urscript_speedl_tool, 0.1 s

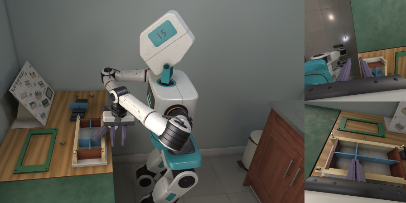R -244 932 1097, -60 79 -12, -18 1 98, 3. L -98 776 893, -3 100 4, -98 -2 -18, 34. Base. Camera 1004, 4 52 85, 100 -7 0

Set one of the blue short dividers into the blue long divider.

speedl(in_tool([0.000, 0.000, 0.000, 0.00, 0.00, 0.00]), a=5) # right
rq_move(219) # right
speedl(in_tool([0.000, 0.000, 0.000, 0.00, 0.00, 0.00]), a=5) # left
rq_move(188) # left
set_base([0.000, 0.000, 0.00])
